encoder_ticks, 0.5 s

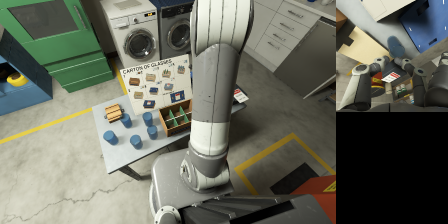R joints 1 24 -23 109 -22 48 5, 547 -255 152, 4 -30 -95, 84 -51 19, 12, tips 0 -19 176, 30 124 157, 0 16 178, -30 124 157. Torso joints 717. Base. Camera 8 139 772, 52 -13 -84, -24 -97 0
2061,2320,1790,3284,1800,2589,2108,12,0,-19,176,30,124,157,0,16,178,-30,124,157,717,0,0,2048

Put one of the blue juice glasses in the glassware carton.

2058,2332,1782,3283,1805,2576,2101,13,0,-20,176,30,125,157,0,18,178,-30,124,157,717,0,0,2048
